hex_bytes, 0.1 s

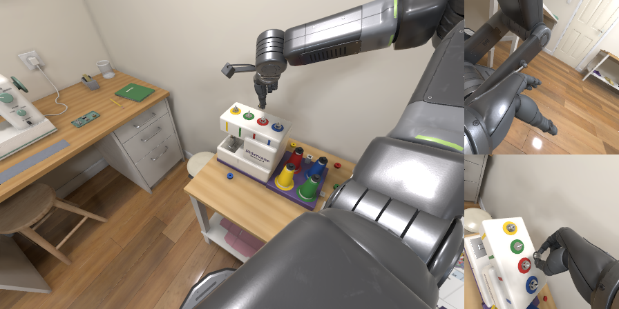R 105 356 531, 18 98 0, -4 0 100, 3, tips 15 35 124, 16 61 125, 7 45 63, -10 43 56, -22 42 51. L -219 879 -344, 12 47 -88, -99 3 -12, 96, tips 15 12 123, 21 -106 124, 4 -106 125, -13 -107 122, -28 -104 102. Base. Head -37 49. Camera 1418, 1 76 65, 100 -1 0

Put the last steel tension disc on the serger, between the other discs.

86281F8517FA8057E8FFF8008008008008008008008008008008008008008008007FD807801800800800000800800800800800800800800800800800800800800800800800800800800
